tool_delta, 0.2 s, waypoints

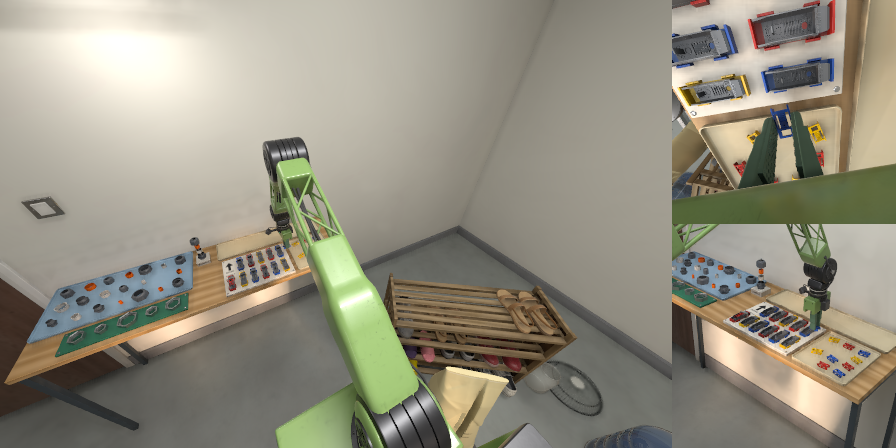R -279 873 929, 0 100 0, -52 -1 85, 19. Base. Camera 930, 0 61 79, 100 0 0

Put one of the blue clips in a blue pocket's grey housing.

R561511499500500459496 B500500500
